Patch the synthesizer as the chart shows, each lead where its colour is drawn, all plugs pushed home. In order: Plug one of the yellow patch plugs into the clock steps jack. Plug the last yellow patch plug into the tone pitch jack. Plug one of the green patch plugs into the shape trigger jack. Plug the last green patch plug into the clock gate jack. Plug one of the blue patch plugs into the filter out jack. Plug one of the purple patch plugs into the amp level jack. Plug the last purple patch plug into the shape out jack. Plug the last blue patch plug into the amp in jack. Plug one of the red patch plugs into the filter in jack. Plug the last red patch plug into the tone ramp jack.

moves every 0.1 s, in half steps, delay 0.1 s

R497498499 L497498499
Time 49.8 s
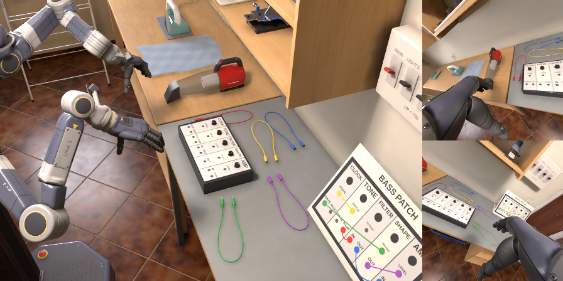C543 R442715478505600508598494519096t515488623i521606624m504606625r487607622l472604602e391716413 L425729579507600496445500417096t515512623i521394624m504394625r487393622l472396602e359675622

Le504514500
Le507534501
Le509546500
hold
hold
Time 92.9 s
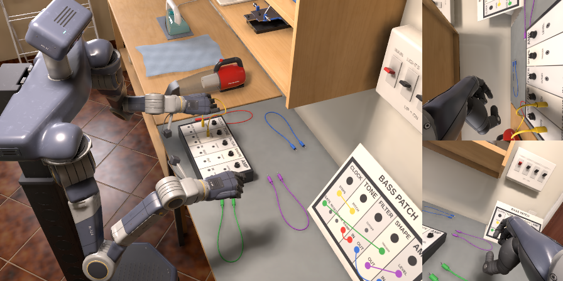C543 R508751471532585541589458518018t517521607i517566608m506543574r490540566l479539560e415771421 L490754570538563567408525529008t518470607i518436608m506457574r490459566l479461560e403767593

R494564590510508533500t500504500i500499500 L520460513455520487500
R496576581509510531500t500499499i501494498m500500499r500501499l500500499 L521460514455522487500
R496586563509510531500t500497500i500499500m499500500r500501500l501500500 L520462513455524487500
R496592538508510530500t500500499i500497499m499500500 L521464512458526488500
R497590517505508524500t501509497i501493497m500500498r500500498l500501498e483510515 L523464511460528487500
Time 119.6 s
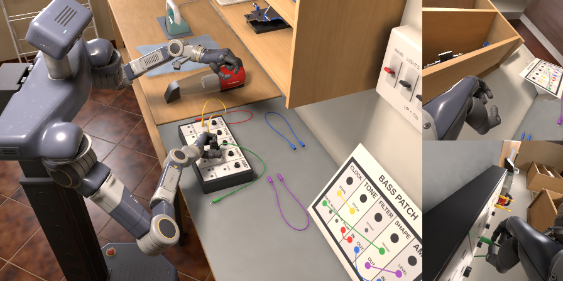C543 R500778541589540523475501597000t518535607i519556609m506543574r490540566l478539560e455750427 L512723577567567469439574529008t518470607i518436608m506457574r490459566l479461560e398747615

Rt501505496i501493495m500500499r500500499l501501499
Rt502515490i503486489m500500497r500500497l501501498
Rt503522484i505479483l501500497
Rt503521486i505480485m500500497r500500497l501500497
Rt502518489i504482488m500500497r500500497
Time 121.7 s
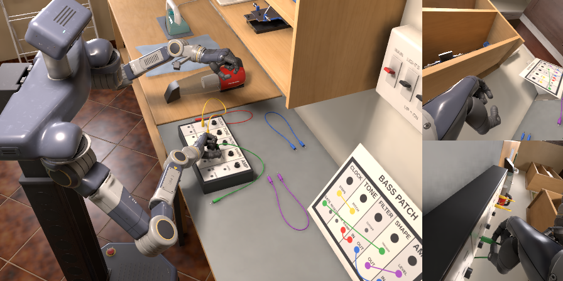C543 R500779541589540523475500597000t515539604i519554607m507545562r490543556l478542551e454751427 L512723577567567469439574529008t518470607i518436608m506457574r490459566l479461560e398747615

R498518496
hold
hold
R500518496
R501520497
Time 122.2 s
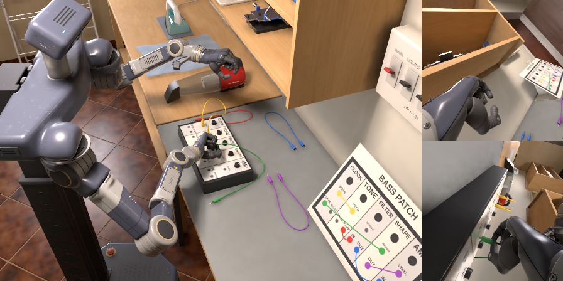C543 R500779541589540523475500597000t515539604i519554607m507545562r490543556l478542551e454751427 L512723577567567469439574529008t518470607i518436608m506457574r490459566l479461560e398747615

hold
hold
hold
R499512494
R499506494
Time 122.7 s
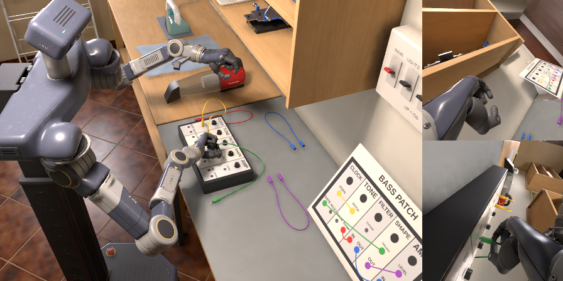C543 R500779541589540523475500597000t515539604i519553607m507545562r490543556l478542551e454751427 L512723577567567469439574529008t518470607i518436608m506457574r490459566l479461560e398747615

hold
R498506496
hold
hold
R498512496
R498518496
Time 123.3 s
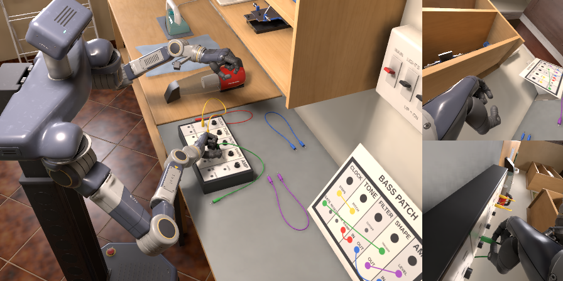C543 R500779541589540523475500597000t516539604i519553607m507545562r490543556l478542551e455751427 L512723577567567469439574529008t518470607i518436608m506457574r490459566l479461560e398747615

R498520496
R498524496
hold
hold
R498526496
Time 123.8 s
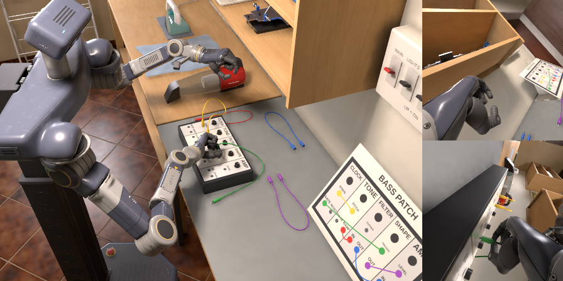C543 R500779541589539523475499597000t515539604i519553607m507545562r490543556l478542551e454752428 L512723577567567469439574529008t518470607i518436608m506457574r490459566l479461560e398747615

hold
R498526496
hold
hold
R501528497
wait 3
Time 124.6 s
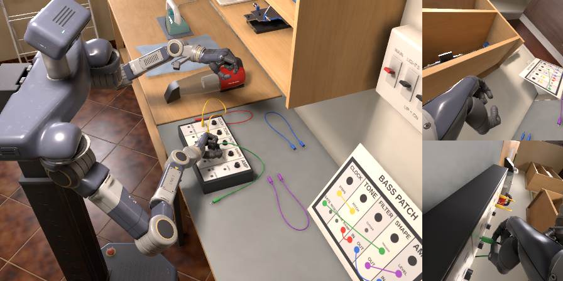C543 R500780542589539524475499597000t515539604i519553607m507545562r490543556l478542551e454752428 L512723577567567469439574529008t518470607i518436608m506457574r490459566l479461560e398747615

hold
R501528497
hold
hold
R499518498
R499510498
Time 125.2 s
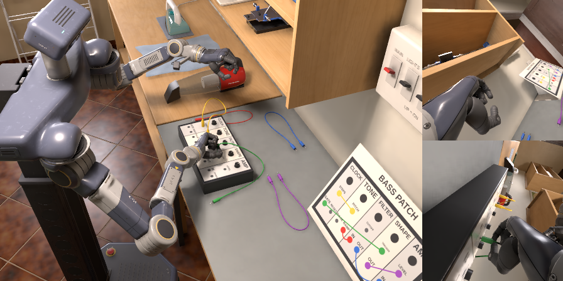C543 R501780542589540524475499597000t515539603i519553607m507545562r490543556l478542551e454752428 L512722577567567469439574529008t518470607i518436608m506457574r490459566l479461560e398747615

R499508498
hold
hold
hold
R499508494
